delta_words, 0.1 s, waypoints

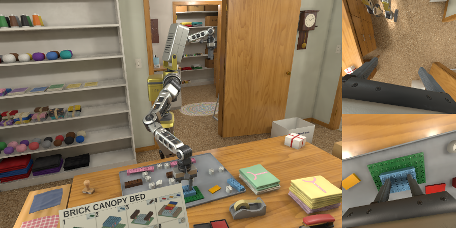R 38 749 917, 0 100 0, -95 0 -30, 44. L 326 228 1940, 0 100 0, -1 0 100, 110. Base. Camera 795, -2 35 94, 100 4 0

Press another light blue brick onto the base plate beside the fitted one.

R down 3 tipaway 0 open 1 L right 0 B500500500
